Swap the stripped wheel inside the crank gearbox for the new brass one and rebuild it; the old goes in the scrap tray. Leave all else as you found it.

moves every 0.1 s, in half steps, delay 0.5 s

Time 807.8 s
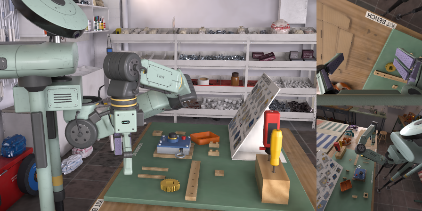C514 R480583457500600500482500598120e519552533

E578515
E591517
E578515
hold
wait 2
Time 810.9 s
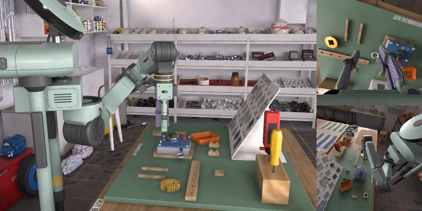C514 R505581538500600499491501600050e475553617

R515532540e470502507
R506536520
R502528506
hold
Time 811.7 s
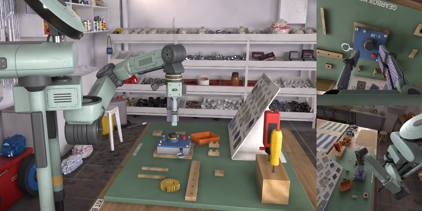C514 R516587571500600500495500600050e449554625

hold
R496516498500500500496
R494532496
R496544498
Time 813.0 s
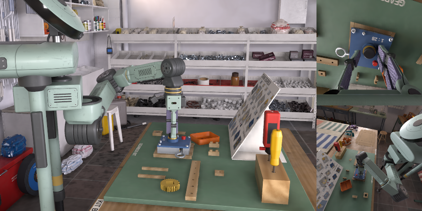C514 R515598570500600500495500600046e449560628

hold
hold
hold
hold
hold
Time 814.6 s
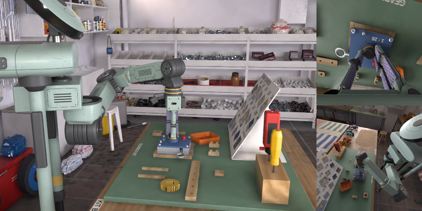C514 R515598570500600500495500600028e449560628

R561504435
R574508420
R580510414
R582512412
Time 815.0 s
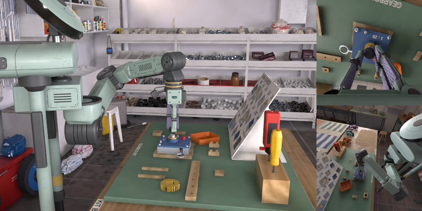C514 R516591569500600500495500600028e450556626

R578520416e593486442
R570530424e579494446
R553550443
R533568465
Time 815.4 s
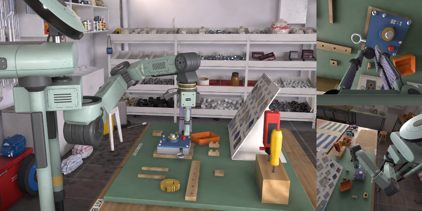C514 R529592555499600500495500600028e465551620

R516572486
R504562496
R500546500
R500532500
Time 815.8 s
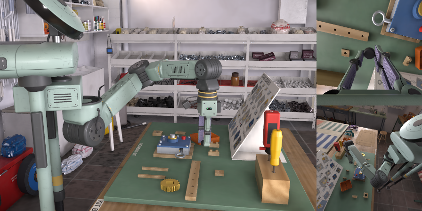C514 R544597539499600500495499600028e485548608

R500514500
hold
hold
hold
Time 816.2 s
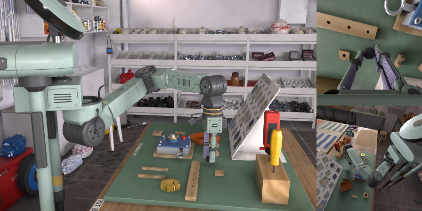C514 R547610536500600500495500600028e491554606

R500500500500500500517
hold
hold
hold
hold
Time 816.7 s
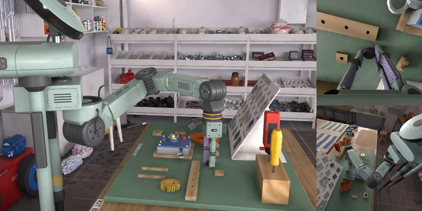C514 R547613536500600500495500600028e491555607

hold
R500490500
R500472500
R500450494500502496500
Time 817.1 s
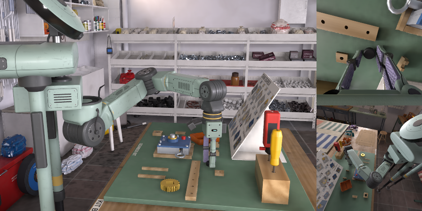C514 R547613536500600500495500600042e491555607

R502428484500508490500e502494496
R501418466498516478460e504496494
R505418442497526464460
R508434424499528454460e510492488
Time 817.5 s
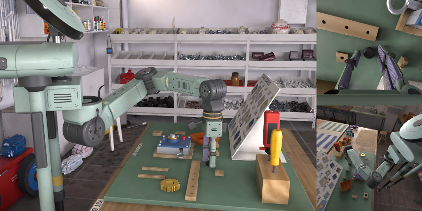C514 R547612536500600500495500600045e491555607

R516450412497522448462e524506483
R522472415495514450500e526510483
R526490427493506454500e532520479
R529504443493502464500e536534481
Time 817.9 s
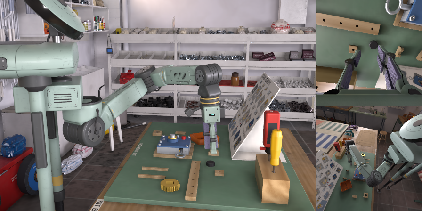C514 R547599532508600499501501600044e491553606

R531512461496500478500e530528483
R530514477498500488500
R522512490
R514510496
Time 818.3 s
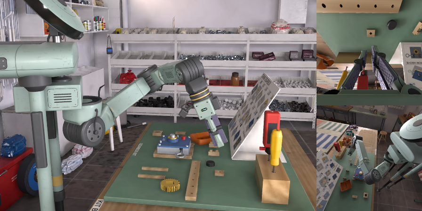C514 R550588514544590493517499599008e494552603

hold
hold
hold
R520500498
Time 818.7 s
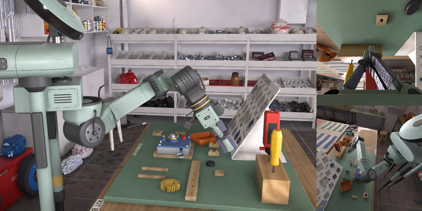C514 R556590507556582491517500599000e500557599

R540500495
R552500493500498500500
R552498493
R544498493
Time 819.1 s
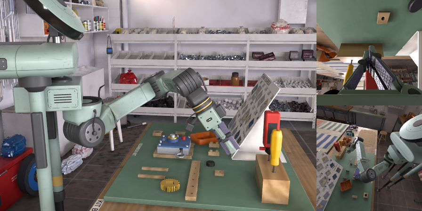C514 R557591506556582490517500598000e501558598

R534498493
R526500495500500498500
R522500498
R518500498
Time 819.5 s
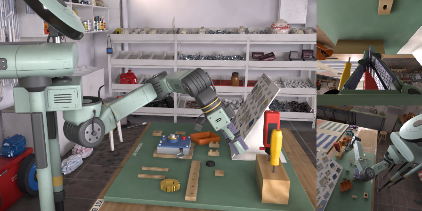C514 R565591505556582491516500599000e503558596

R516500498
hold
R500500500
R478498502500500502500
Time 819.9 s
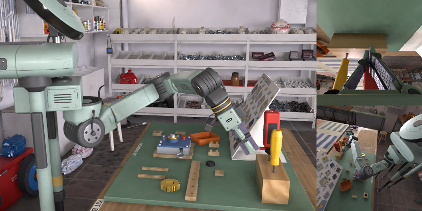C514 R572591504556582491516500599000e506558593

R462492507500500506500
R460474511505500524500
R470456513507500542540
R486446508507500552540
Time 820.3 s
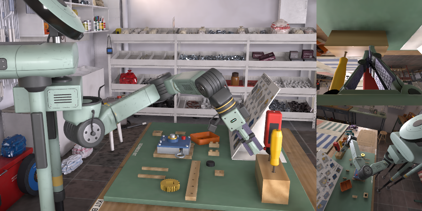C514 R575591504557582491516500599000e507558592

R500450504507500550540
R506462500507500540540
R510474498505500530540
R520478498505500528540
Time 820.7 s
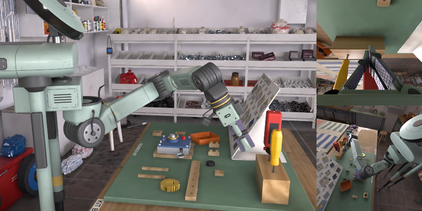C514 R568587506548588492516500599000e505556592

R528476495505500528540
R534482493504500520536
R534490493504500512500
R530496497
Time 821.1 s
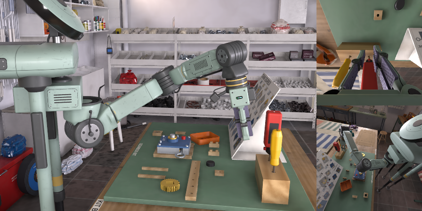C514 R568578506518598497516500599025e510550581

R524500495
R516500498
hold
hold
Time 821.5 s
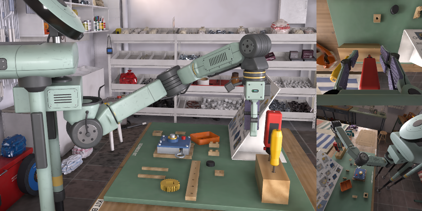C514 R573574505502600499517501599057e515549567

hold
R520502498
R540506493498500502500
R546516491
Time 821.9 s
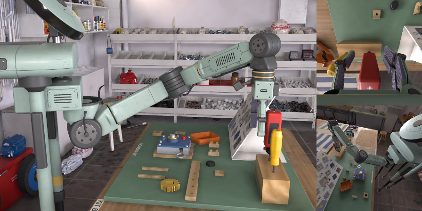C514 R578574505500600500516500599075e516549560

R540526493500500502500
R526528497
R512524498500500500460
R502514500500500498460
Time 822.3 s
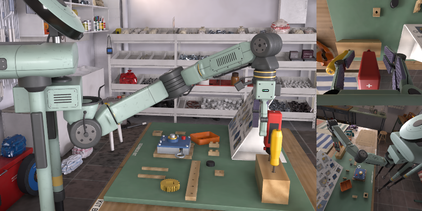C514 R580574504500600500516500599075e517549559

R500504500500500500460
R500500500500500500460
R500500500500500500460
R500500500500500500460
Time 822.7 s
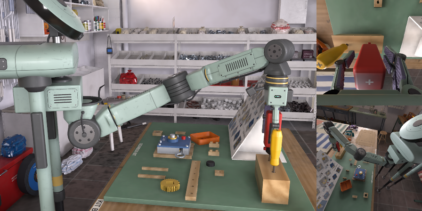C514 R587579503498600500517501599075e519551551

R500500500500500500460
R500500500500500500490
R500496500500500500490
R500478500500500500490
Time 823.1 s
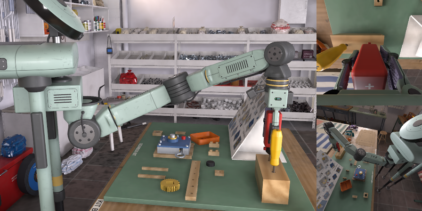C514 R587580503498600499517501599049e519552551

R500454500
R500428500
R500420500e481452434
R500432498e475450435
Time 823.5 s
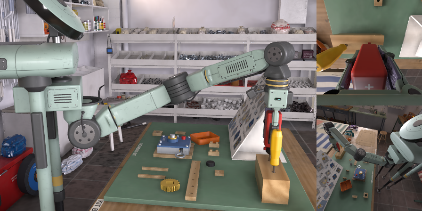C514 R587580503498600500517501599042e519552552

R496444500e475456447
R482466504e478464506
R462484509e482470568
R434498519e481478616
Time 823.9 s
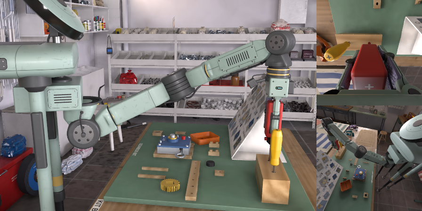C514 R588570503498600499517501599042e518548546

R415498530498498500500e473486631
R405498550498494500500e463490635
R408496570500492502500e455494625
R408500586500490502500e453508625
